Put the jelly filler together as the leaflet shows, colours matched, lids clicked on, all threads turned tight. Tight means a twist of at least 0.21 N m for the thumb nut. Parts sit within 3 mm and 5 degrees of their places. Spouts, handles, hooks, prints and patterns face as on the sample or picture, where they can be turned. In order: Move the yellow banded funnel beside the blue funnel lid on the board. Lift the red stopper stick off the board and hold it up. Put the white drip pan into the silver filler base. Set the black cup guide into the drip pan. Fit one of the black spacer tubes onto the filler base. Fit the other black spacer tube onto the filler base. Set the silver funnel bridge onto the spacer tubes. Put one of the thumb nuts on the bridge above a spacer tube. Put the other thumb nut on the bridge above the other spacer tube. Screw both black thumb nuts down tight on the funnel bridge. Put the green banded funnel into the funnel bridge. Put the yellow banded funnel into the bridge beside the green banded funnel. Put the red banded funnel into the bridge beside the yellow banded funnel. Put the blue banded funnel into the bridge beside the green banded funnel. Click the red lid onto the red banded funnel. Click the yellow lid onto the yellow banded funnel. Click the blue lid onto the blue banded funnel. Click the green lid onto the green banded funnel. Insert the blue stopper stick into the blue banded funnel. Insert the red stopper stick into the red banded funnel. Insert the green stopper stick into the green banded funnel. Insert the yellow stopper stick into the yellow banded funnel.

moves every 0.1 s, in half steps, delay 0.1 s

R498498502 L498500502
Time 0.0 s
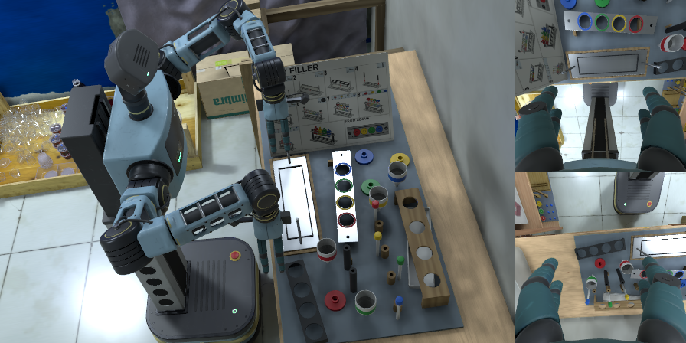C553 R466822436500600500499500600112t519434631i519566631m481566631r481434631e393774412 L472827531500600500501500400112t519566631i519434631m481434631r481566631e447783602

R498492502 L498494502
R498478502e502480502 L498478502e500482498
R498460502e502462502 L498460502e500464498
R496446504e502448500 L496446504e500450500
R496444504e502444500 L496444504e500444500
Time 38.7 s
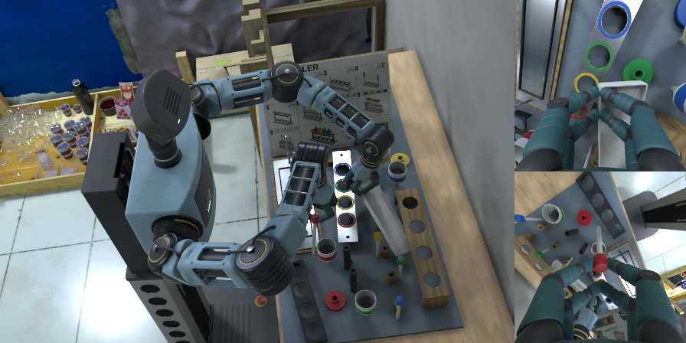C553 R494832463500600500408500539012t519485630i519514630m481505627r481495627e466769392 L522881520476597504590520539000t518505630i519493630m481493630r481506630e476805562

L433482568497498492500e454474595
L425486565493502487500
L408496560491508481500
L390504557489514479500
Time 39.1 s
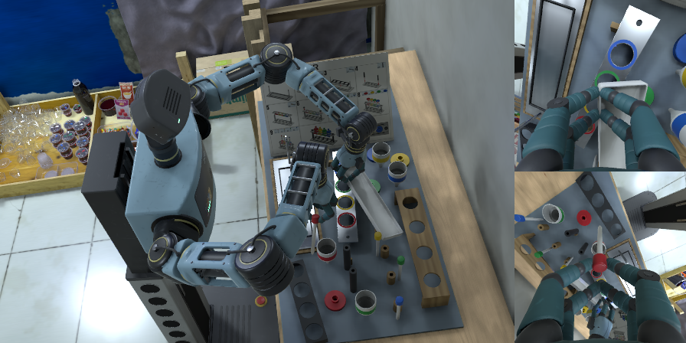C553 R494832463500600500408500539012t519485630i519514630m481505627r481495627e466768392 L511879531482598502591515539000t518505630i519493630m481493630r481506630e467801579

L374514556493520480500
L366520555495524482500
L362524553497526482500
L362528551499526484500
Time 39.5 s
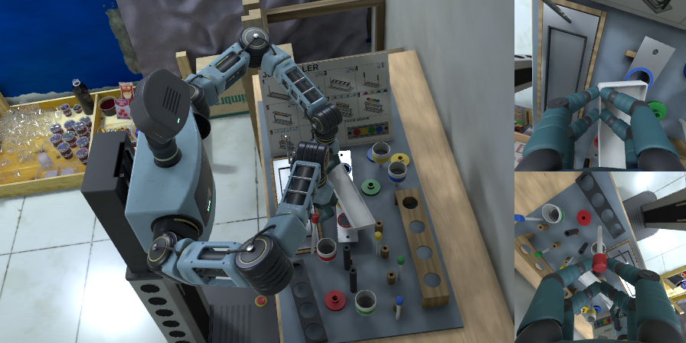C553 R494832463500600500408500539012t519485630i519514630m481505627r481495627e466768392 L494882539492600501595507529000t518505630i519493630m481493630r481506630e449802595

L369530545501526486500
L379532538501524488500
L400530525499522490500
L421528515499518492500
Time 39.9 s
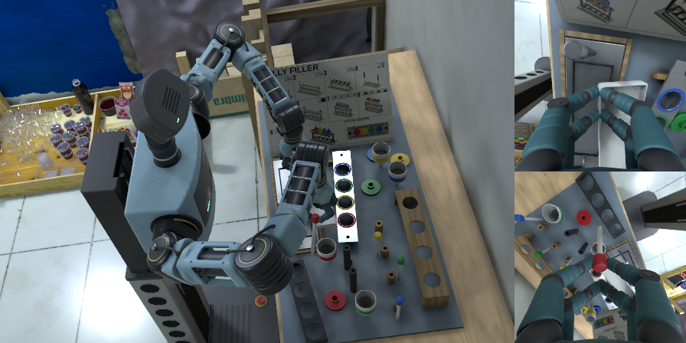C553 R494832463500600500408500539012t519485630i519514630m481505627r481495627e466769392 L472887547502600502599498514000t518505630i519493630m481493630r481506630e429804603

L445522506498514496500
L466516504498510498500
Rt500528485i500458465 L482508501
hold
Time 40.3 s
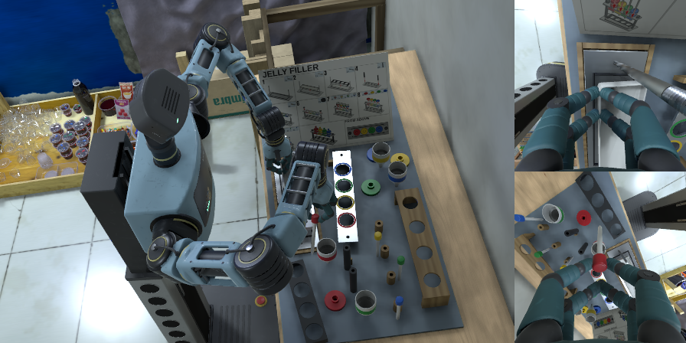C553 R494832463500600500408500539012t519485630i519514630m481505627r481495627e466769392 L466890548504600501600496508000t518505630i519493630m481493630r481506630e423805604

hold
L496498500
hold
hold
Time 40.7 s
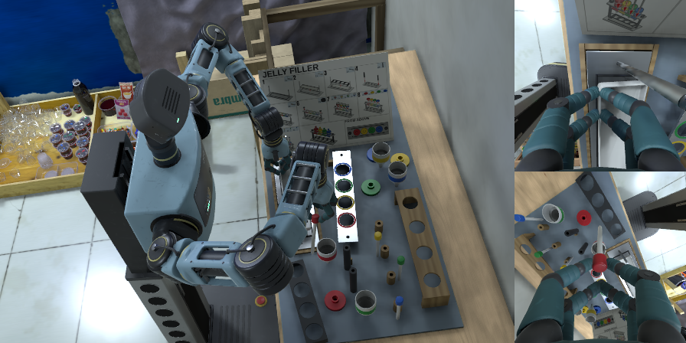C553 R494832463500600500408500539012t519485630i519514630m481505627r481495627e466769392 L465891548504600500600496507000t518505630i519493630m481493630r481506630e422805604

L498498498
hold
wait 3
L498500496
Lt500474483i500540464m500540465r500461465
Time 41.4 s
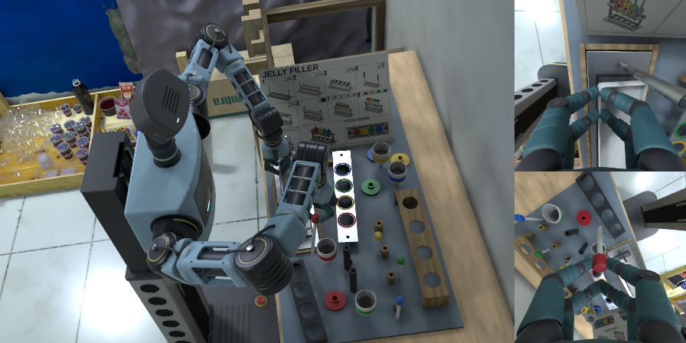C553 R494832463500600500408500539012t519485630i519514630m481505627r481495627e466768392 L465891548504600500600496507000t518505630i519493630m481493630r481506630e422805604

hold
hold
L498512498502500498500
L496524498
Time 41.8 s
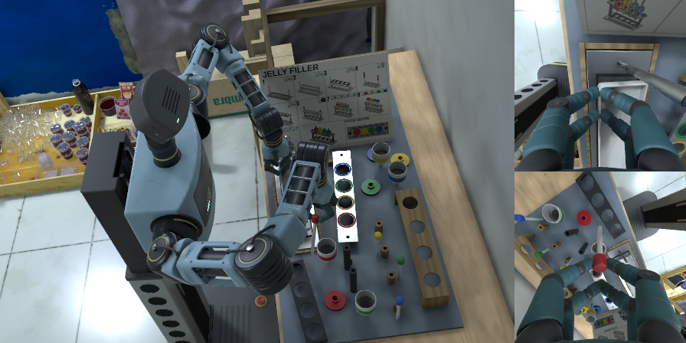C553 R494832463500600500408500539012t519485630i519514630m481505627r481495627e466768392 L465892547504600501600496507000t518505630i519493630m481493630r481506630e423805604

L496536498502502498500
L496540498
L498534500
L498524498500500498500
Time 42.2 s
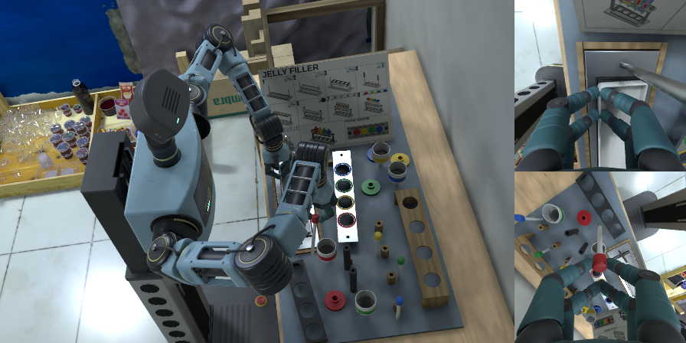C553 R494832463500600500408500539012t519485630i519514630m481505627r481495627e466768392 L465898547504600501600495507000t518505630i519493630m481493630r481505630e426806603

L498514500
hold
hold
hold
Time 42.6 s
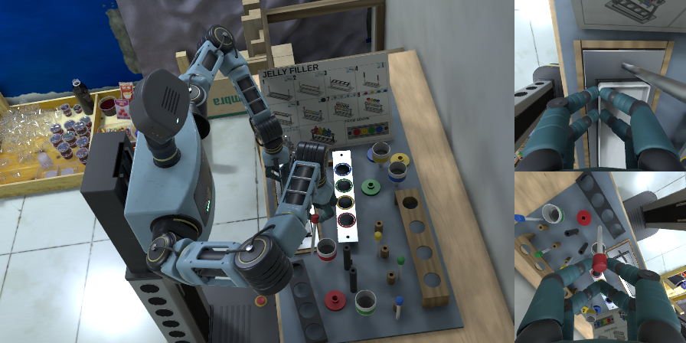C553 R494832463500600500408500539012t519485630i519514630m481505627r481495627e466768392 L465899547506600501600494507000t518505630i519493630m481493630r481505629e427806603

hold
L498500502
L498500504
L497500508
L497500510
hold
L497502508
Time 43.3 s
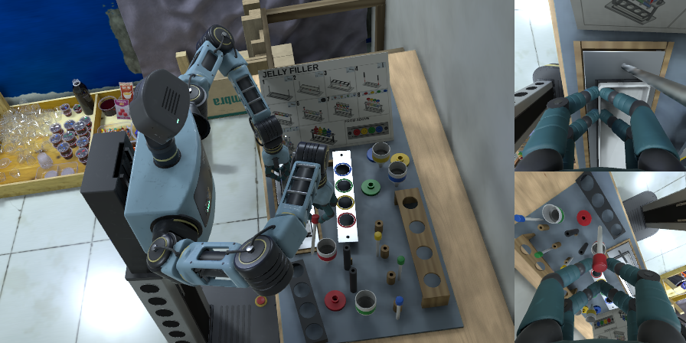C553 R494832463500600500408500539012t519485630i519514630m481505627r481495627e466769392 L465899548506600501600494507000t518505630i519493630m481493630r481505629e426806603

L498502506
Lt500475484i500541463m500540464
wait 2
L498500504
L498500500
L498500496
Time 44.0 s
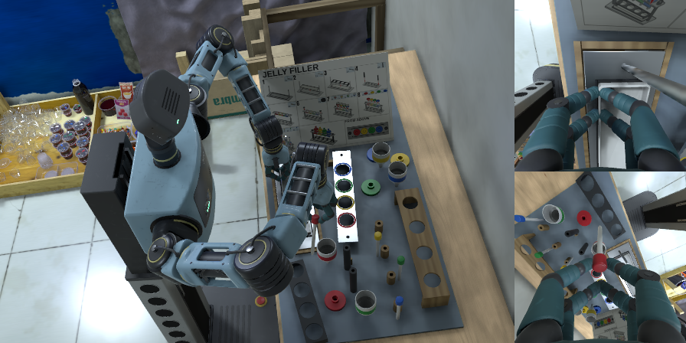C553 R494832463500600500408500539012t519485630i519514630m481505627r481495627e466769392 L465899548506600501600494507000t518505630i519493630m481493630r481505629e426806603

L499500492
L497500490
L497500486
hold
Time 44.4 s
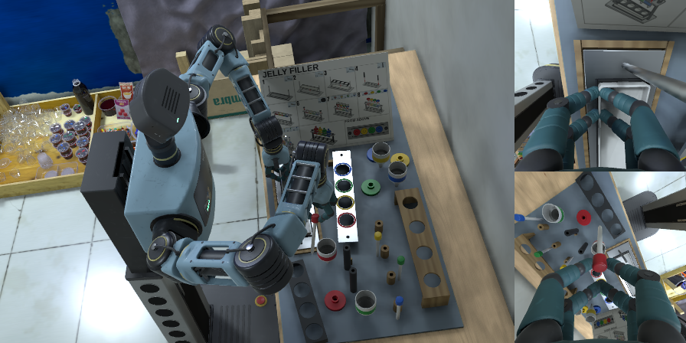C553 R494832464500600500408500539012t519485630i519514630m481505627r481495627e466768392 L465899547506600502600494507000t518505630i519493630m481493630r481505629e427807603

L499502492
hold
hold
hold
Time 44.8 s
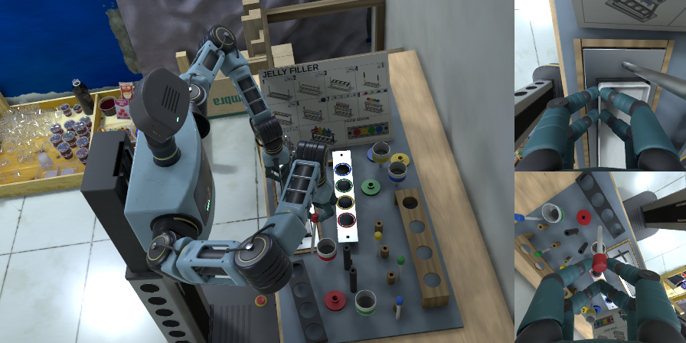C553 R494832464500600500408500539012t519485630i519514630m481505627r481495627e466769392 L465899547506600502600494507000t518505630i519493630m481493630r481505629e428807603

hold
L498500498
L498500502t500481489i500534474m500533475r500469477
Lt500493497i500513494m500513494r500488494
Lt500501500i500499500m500499500r500501500
Lt500503500i500497500m500497500r500503500
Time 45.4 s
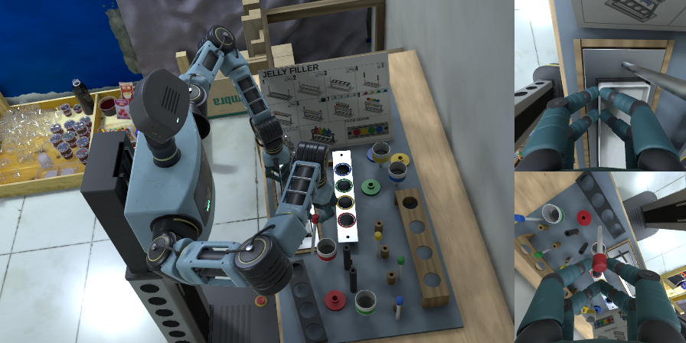C553 R494832463500600500408500539012t519485630i519514630m481505627r481495627e466769392 L465899547505600501600495507000t518506630i519492631m481493630r481506630e427807603

Lt500504500i500496500m500496500r500504500
hold
Li500498500
hold
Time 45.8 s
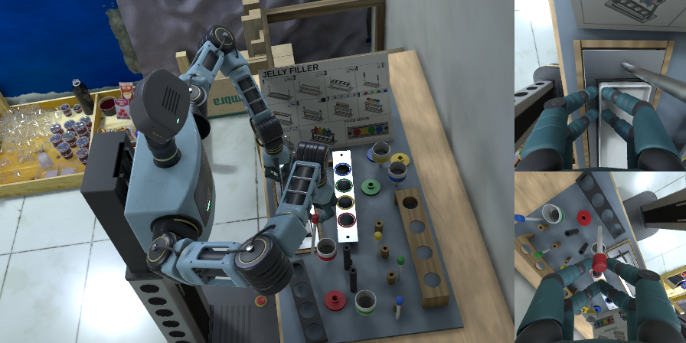C553 R494832463500600500408500539012t519485630i519514630m481505627r481495627e466769392 L465899547505600502600495507006t518510630i519488631m481489630r481510630e427807603

R498498498 L498496500t500501500m500501500
R500486500 L498482500i500501500m500501500
R504474502502500498500 L502464498
R517478511504500496500 L519440487500494500500
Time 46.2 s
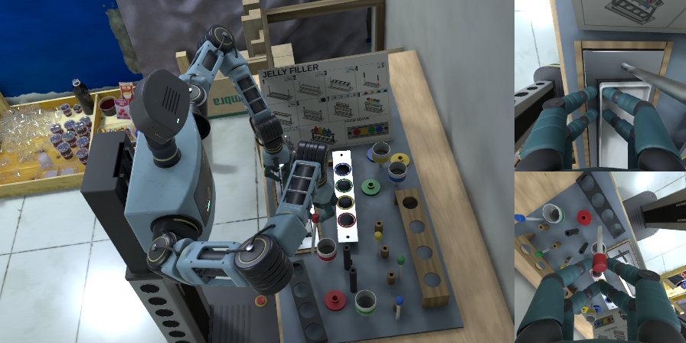C553 R494830464500600500408500539012t519485630i519514630m481505627r481495627e466768392 L465897547505600502600495507006t518511630i519489630m481489630r481510630e426806604

R536490525508500495500 L542420479500488502500t500501500
R561516542515502493500 L568408467500480502500t500502500i500499500m500498500r500501500
R584536556521502491500 L589406464500472502500t500502501i500498501r500502501
R598552563523504488500 L596404470498464502500t500502501m500498501r500503501
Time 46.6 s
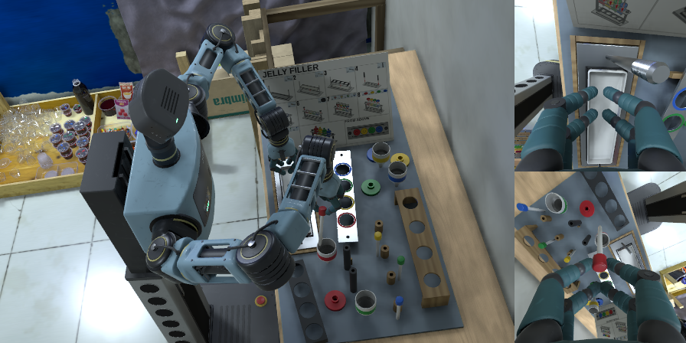C553 R502831469503600506408500539012t519485630i519514630m481505627r481495627e469770397 L474884544504600502599495516008t518512630i519488631m481488630r481511630e431804602

R602558567525504488500 L597398484498458502500
R602560569525504486500 L579394513498454502500i500499500
R600560569527504486500 L557390542498452502500m500499500
R602560569527504486500 L529394572498454502500
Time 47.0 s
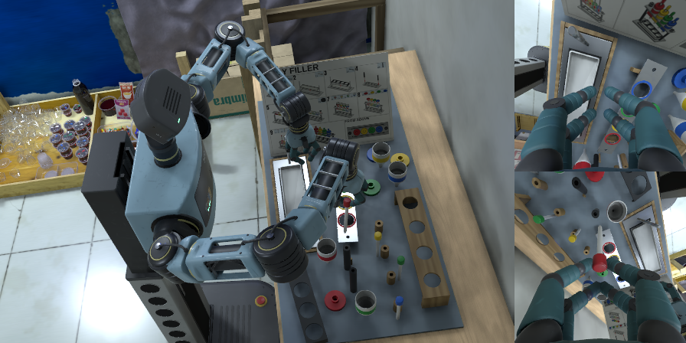C553 R519840481508598519409500541012t519485630i519514630m481505627r481495627e475778405 L488868544503600502592497539010t518513631i519487631m481487631r481513631e437801601

R602560569527504486500 L506400593498458502500
R592560562525504486500 L487410597498464502500
R579562553521504487500 L478422591500472502500
R554558536i500458466 L477442571500480502500
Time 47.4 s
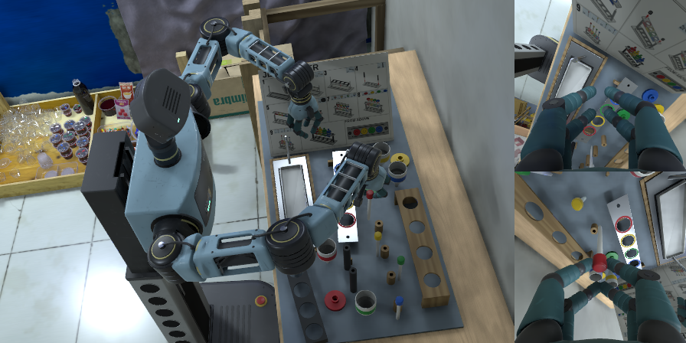C553 R534849492514594531410500543012t519485630i519514630m481505627r481495627e479789414 L488853559502600501582498557010t518513631i519487631m481486631r481513631e425799604

R531552518 L481460551502486502500
R514540507 L488476529
R504528500 L493488514502496502500
R500516498502500498500
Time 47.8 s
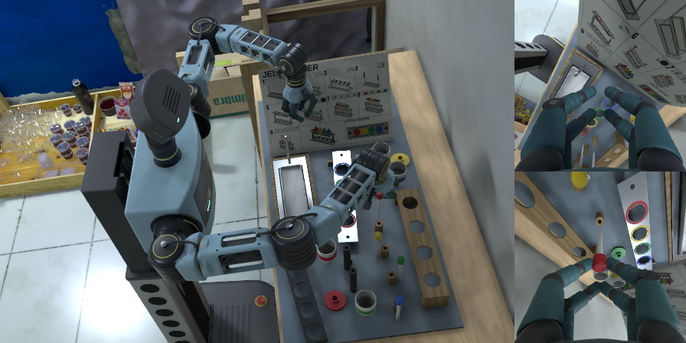C553 R538857494516593534410500543012t519485630i519514630m481505627r481495627e480794418 L486848565501600501579499562010t518513631i519487631m481486631r481513631e420799605

R498506498
hold
hold
hold
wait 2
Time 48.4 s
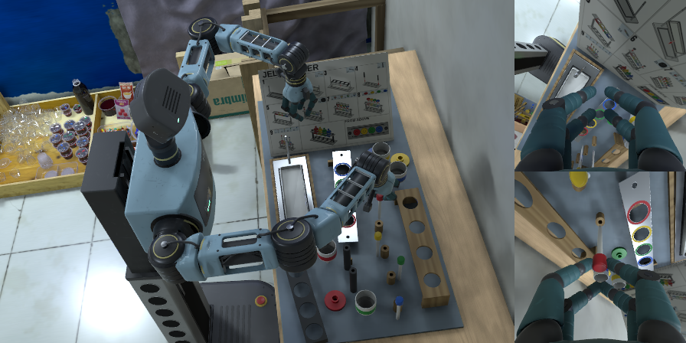C553 R538858494517592535410500543012t519485630i519514630m481505627r481495627e480794417 L486848566500600501579499562010t518513631i519487631m481486631r481513631e420799605

R498498496
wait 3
R496512500
R496524502
R494536502498500498500
R496540502
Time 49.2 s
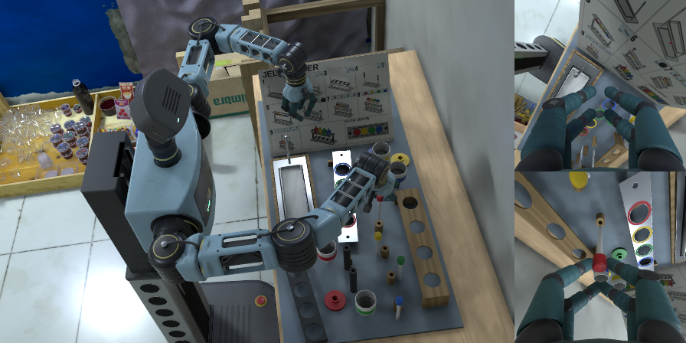C553 R538860495517592534410500543012t519485630i519514630m481505627r481495627e480796418 L486848566500600501579499562010t518513631i519487631m481486631r481513631e420799605

R496534500
R496524498
R496512498
hold
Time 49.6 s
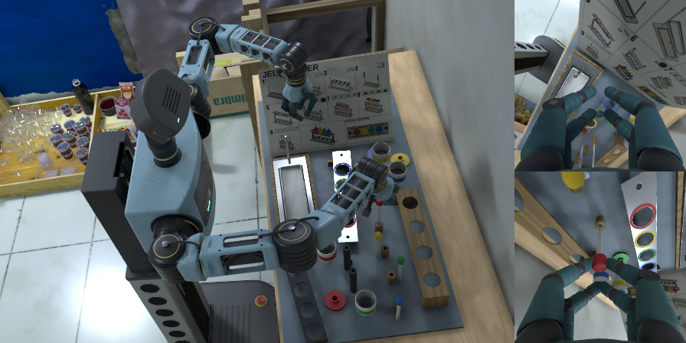C553 R538865495518593534410501543012t519485630i519514630m481505627r481495627e480798419 L486848566500600501579499562010t518513631i519487631m481486631r481513631e420799605

hold
hold
R498512498
R498526498
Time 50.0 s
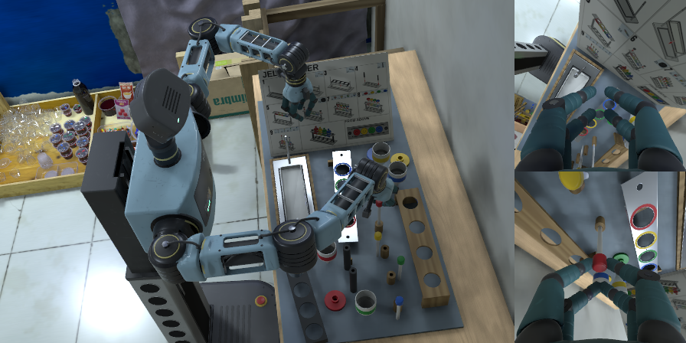C553 R538866495518592534410501543012t519485630i519514630m481505627r481495627e480798419 L486848566500600501579499562010t518513631i519487631m481486631r481513631e420799605

R498538498
R498542498502500500500
R498536498
R498526498
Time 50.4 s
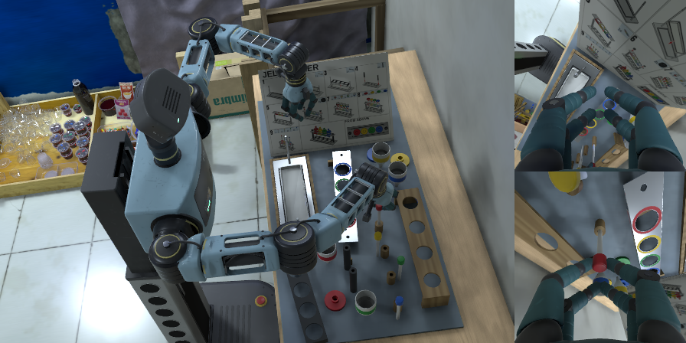C553 R538873495517592534410501543012t519485630i519514630m481505627r481495627e480802420 L486848566500600501579499562010t518513631i519487631m481486631r481513631e420799605

hold
hold
hold
hold
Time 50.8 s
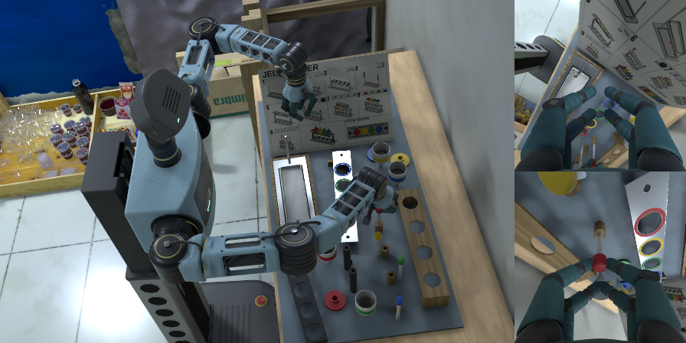C553 R538874495517592534410501543014t519485630i519515630m481506627r481495627e480803420 L486848566500600501579499562010t518513631i519487631m481486631r481513631e420799605

Rt500522489i500466477m500475483r500524483
Rt500508497i500487494m500491495r500509495
Rt500499500i500501500m500501500r500499500
Rt500497500i500503500m500503500r500497500
Rt500495500i500504500m500505500r500496500
Rt500493500i500507500m500511502r500489502
Rm500512503r500488503
Rt500498501i500503501m500510503r500489503
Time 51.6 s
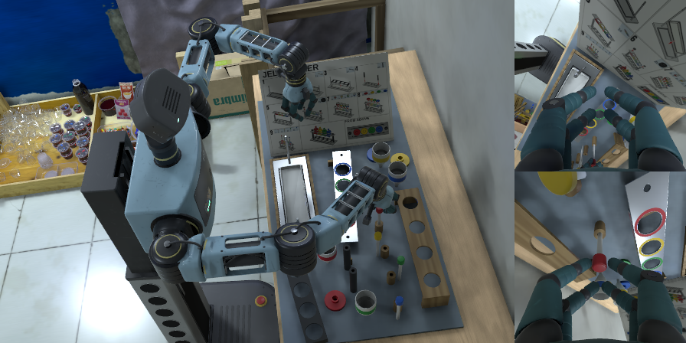C553 R538874495517592534410501543028t519477631i519521631m481515629r481485629e480803420 L486848566500600501579499562010t518513631i519487631m481486631r481513631e420799605

R496496498m500507502r500493502 L496498496t500506500i500494500m500494500r500506500
R496484498r500496501 L495500482500502500500t500518500i500482500m500482500r500518500
R496466496500500502500 L495504462500504500500t500529500i500471500m500472500r500529500
R493448480498500502500 L491508425500508500500
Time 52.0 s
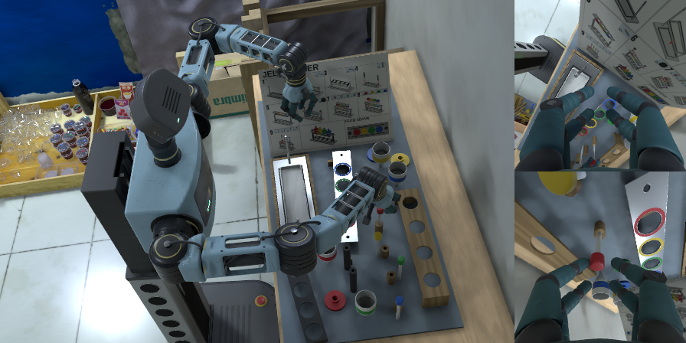C553 R538872495517592534410501543029t519478631i519522631m481521631r481479631e480802419 L485848564500600501579499561041t518530632i519472632m481472632r481528631e421799605

R487438459496500504500 L489512393500512500500
R479442424492500505500m500501500r500499500e494448439 L487514367500514500500e586482478
R471452394487500507500 L486516355498516500500e602478467
R467462371483500509500 L484518351498516500500e613474454
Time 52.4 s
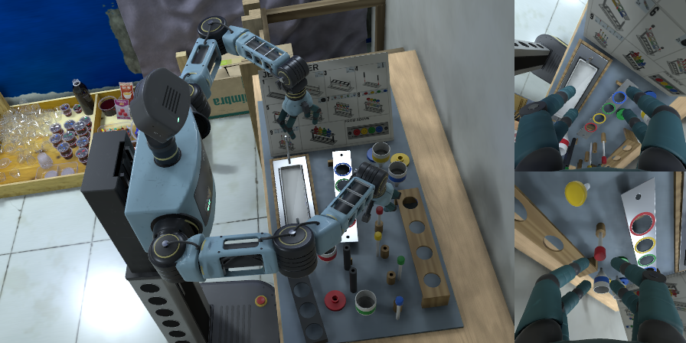C553 R536864488516593532410500543028t519478631i519522631m481522631r481478631e479794411 L485850548500600502582499557069t518543631i519458631m481458631r481542631e434797602

R463466361483500509500 L484518351498516500500m500499500
R461468359483500509500 L482518348498516500500
R461470359481500511500 L482518348498516500500
R461470359481500511500 L482518348498516500500
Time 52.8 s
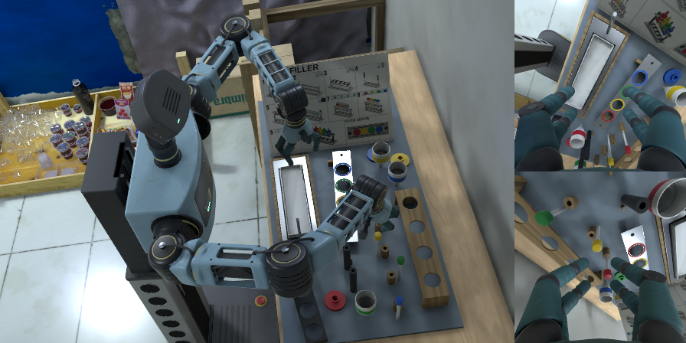C553 R531859467512596524410501544028t519478631i519522631m481523631r481478631e475788395 L483853525500600502587499549070t518543631i519457631m481457631r481543631e453794592

R462472357481500511500 L482520348498516500500e612488387
R462470357481500511500 L484520349498516500500
R462470357481498511500 L484518347498516500500
R461470359481498511500 L484518347498518500500
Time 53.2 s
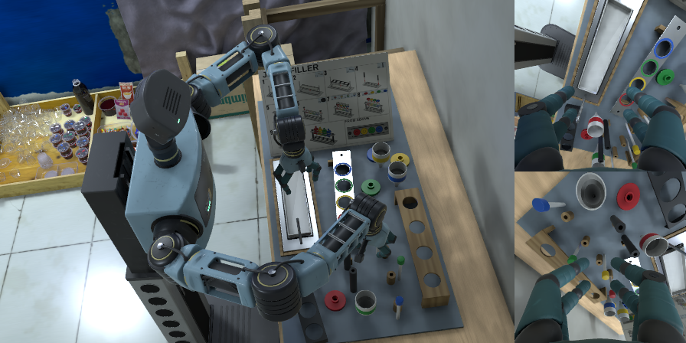C553 R526854444508599514410501544028t519478631i519522631m481523631r481478631e467784382 L481856501500600502591499541070t518543631i519457631m481457631r481543631e470792573

R461472361481500511500 L482518348496518500500
R463472371483500511500 L482518348496518500500
R466474383485500509500 L484520349496516500500
R474480410487500507500e464492468 L484522351498516500500
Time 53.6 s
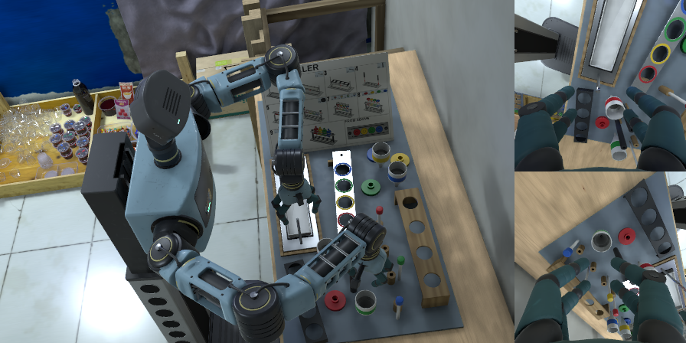C553 R520850421502600505410500543028t519478631i519522631m481523631r481478631e458784371 L479860475500600501595500531070t518543631i519457631m481457631r481543631e480794550

R480486437490500505500 L486528355498516500500
R488492465 L487550369496514500500
R493496485 L488576387496512500500
R496498496 L491600421
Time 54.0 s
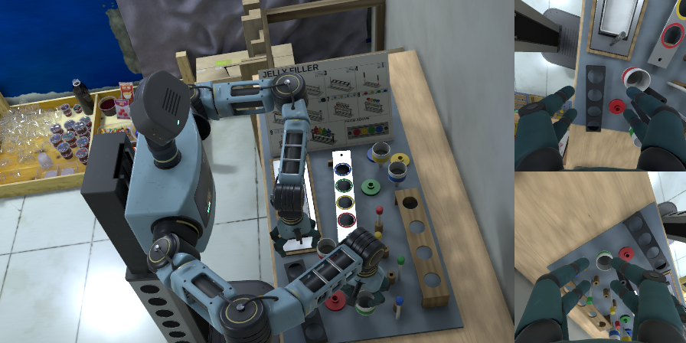C553 R518848412500600501410500543028t519478631i519522631m481523631r481478631e455783369 L477867453499600501597500524070t518543631i519457631m481457631r481543631e481799528

L495612454498506498500
L497600480
L498580494
L498554500
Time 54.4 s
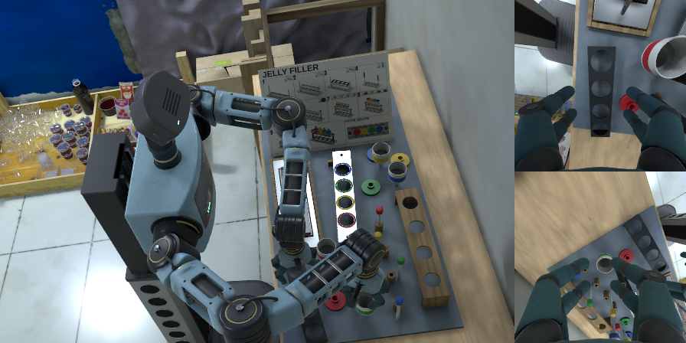C553 R518848412500600500410500543028t519478631i519522631m481523631r481478631e455782369 L476881447500600501598500521070t518543631i519457631m481457631r481543631e479808520

L498534502
L500520502
hold
L500502502
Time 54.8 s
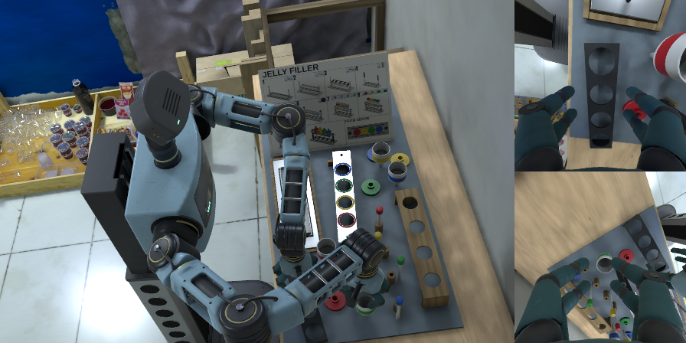C553 R518848412500600500410500543028t519478631i519522631m481523631r481478631e455782369 L476888447500600501598500521070t518543631i519457631m481457631r481543631e478810519

hold
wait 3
R498498506 L498498504
L498498506
hold
